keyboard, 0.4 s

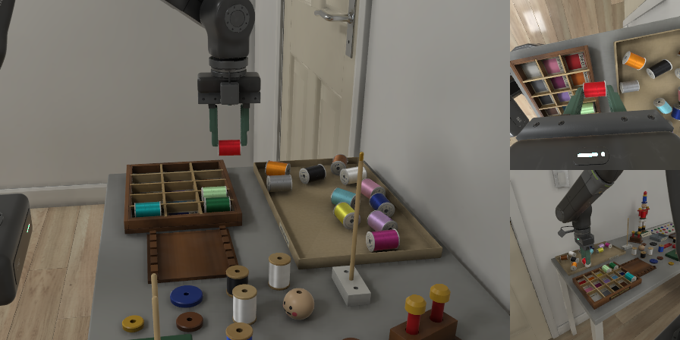R -43 372 1066, 1 100 -1, 100 0 8, 42. Base. Camera 471, 0 38 93, 100 -1 0

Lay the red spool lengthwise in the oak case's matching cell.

> a41 f14 w36 q5 x3
